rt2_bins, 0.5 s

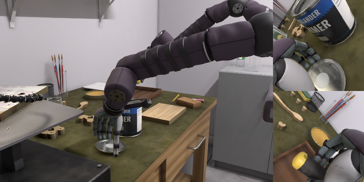R 801 31 110, 12 1 -99, 90 43 11, 25, tips 15 21 140, 21 61 140, 3 62 140, -13 59 136, -27 59 121. L 597 561 15, 7 4 -100, -76 65 -3, 100, tips 15 14 141, 21 -100 141, 4 -101 141, -13 -96 136, -27 -99 121. Camera 140 1182 391, 49 -84 -25, -86 -50 0

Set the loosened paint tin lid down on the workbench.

0 131 132 91 128 128 130 231 129 128 127 128 128 128 128 127 127 128 128 128 128 128 128 128 128 128 128 128 128 5 128 139 124 128 117 127 128 120 128 128 120 128 128 122 128
